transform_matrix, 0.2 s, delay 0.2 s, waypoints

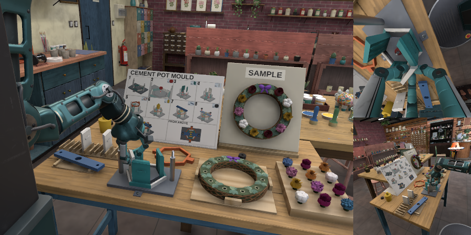R 345 -96 96, 17 3 -99, -45 89 -5, 10, tips 0 -18 152, 10 6 150, -10 6 150. Base. Camera -337 -325 520, 92 11 -37, 14 -99 4
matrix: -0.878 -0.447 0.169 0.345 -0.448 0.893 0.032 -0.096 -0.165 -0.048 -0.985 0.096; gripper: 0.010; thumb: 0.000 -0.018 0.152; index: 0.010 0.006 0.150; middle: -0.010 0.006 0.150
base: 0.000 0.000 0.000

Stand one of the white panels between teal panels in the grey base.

matrix: -0.878 -0.447 0.169 0.345 -0.449 0.893 0.032 -0.096 -0.166 -0.048 -0.985 0.086; gripper: 0.000; thumb: 0.000 -0.001 0.143; index: 0.006 -0.004 0.146; middle: -0.007 -0.004 0.147
